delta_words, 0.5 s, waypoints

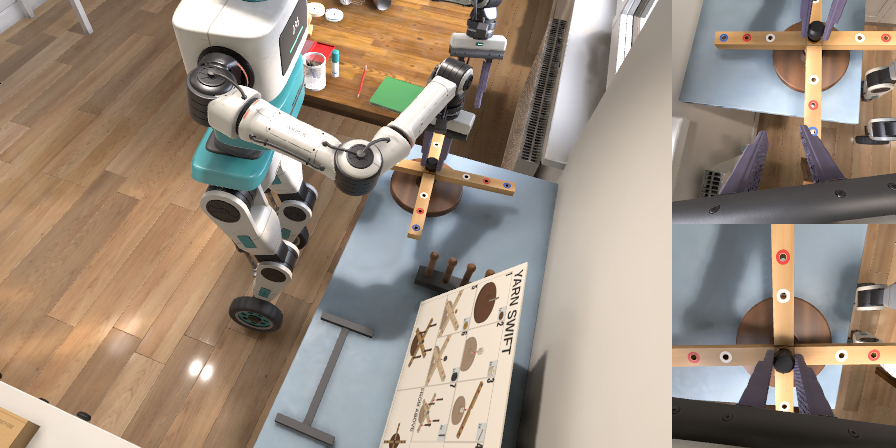R 246 877 819, 0 100 0, -90 0 43, 29. L 351 836 999, -3 93 -36, -99 1 10, 48. Base. Camera 1810, 1 81 58, 100 -1 0

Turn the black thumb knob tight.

R near 1 tipaway 0 open 11 L right 0 B500500500
